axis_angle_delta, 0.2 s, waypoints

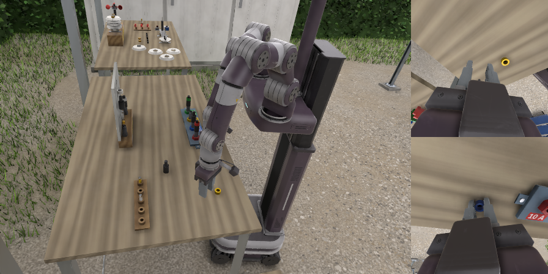R 303 173 13, -1 -1 -100, 54 -84 0, 21. L 321 438 83, 0 0 -100, -58 -82 -1, 32. Base. Camera 386 1118 815, -5 -81 -59, -100 1 8

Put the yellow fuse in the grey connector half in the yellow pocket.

right position: 0.0 0.0 0.6; rotation: 0.83 0.42 -0.37 0.1; gripper: 0.0
left position: 4.1 -1.4 0.0; rotation: -0.05 -0.82 -0.57 0.1
base: 0.0 0.0 0.0
